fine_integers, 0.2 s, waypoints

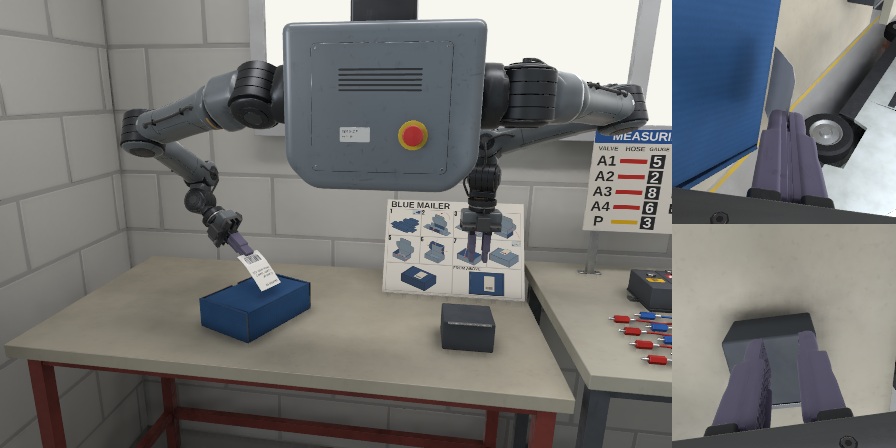R 342 -225 192, 0 0 -100, 6 -100 0, 23. L 300 382 182, -34 -75 -57, -24 -52 82, 0. Base. Camera -912 -72 599, 95 16 -26, 17 -99 0
34244,-22487,19187,-31371,-1013,9,2302,29977,38245,18203,21427,-4607,-2393,33,0,0,0

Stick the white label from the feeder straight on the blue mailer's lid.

34248,-22484,19191,-31371,-1012,9,2302,29992,38228,18176,21444,-4620,-2408,24,5,-5,-1
